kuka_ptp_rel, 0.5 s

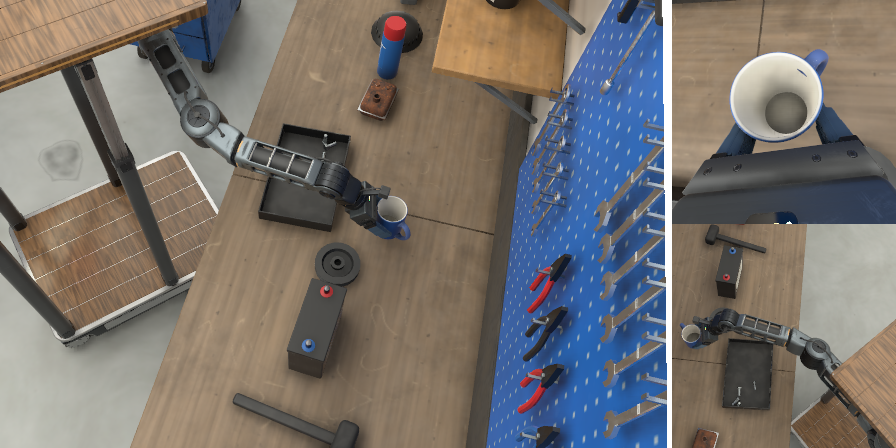R joints 98 81 -74 47 -93 57 -25, 586 -792 83, 53 -36 -77, -54 -84 2, 76. Torso joints 331. Camera -25 -1381 1564, 29 38 -88, 85 -52 6

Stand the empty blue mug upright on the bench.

PTP_REL {A1 -1.03, A2 -2.57, A3 -0.03, A4 -2.85, A5 0.53, A6 -2.20, A7 -2.86}
GRIP(66.3)
